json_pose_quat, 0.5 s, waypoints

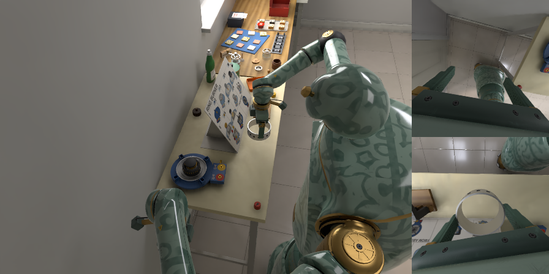R 321 -425 112, 1 1 -100, -25 97 0, 98. L 448 226 288, 0 0 -100, 0 -100 0, 110. Base. Camera 233 536 1102, 22 -64 -74, -96 -25 -7
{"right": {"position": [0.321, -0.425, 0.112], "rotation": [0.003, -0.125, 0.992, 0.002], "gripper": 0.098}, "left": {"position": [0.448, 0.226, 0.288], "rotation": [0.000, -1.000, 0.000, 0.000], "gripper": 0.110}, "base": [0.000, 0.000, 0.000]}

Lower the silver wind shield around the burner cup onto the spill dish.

{"right": {"position": [0.371, -0.327, 0.144], "rotation": [0.004, -0.134, 0.991, 0.004], "gripper": 0.088}, "left": {"position": [0.448, 0.226, 0.287]}}
